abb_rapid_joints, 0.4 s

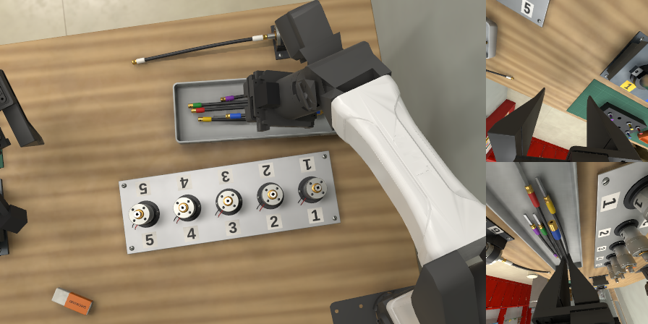R joints 13 14 102 52 63 -67, 403 -178 884, 7 49 -87, -99 14 -1, 5. L joints 12 18 81 69 89 25, 411 204 949, 19 -6 -98, -22 97 -10, 75. Camera 266 -93 1642, 10 -2 -99, -20 -98 0
T_ROB_R: MoveAbsJ [12.9,13.9,102.4,52.0,62.6,-66.6], vmax, fine, tool0;
T_ROB_R: g_MoveTo 5.0;
T_ROB_L: MoveAbsJ [11.8,18.2,81.1,69.3,88.7,25.1], vmax, fine, tool0;
T_ROB_L: g_MoveTo 75.0;

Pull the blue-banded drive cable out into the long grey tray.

T_ROB_R: MoveAbsJ [12.8,16.4,107.9,44.4,62.3,-66.6], vmax, fine, tool0;
T_ROB_R: g_MoveTo 1.5;
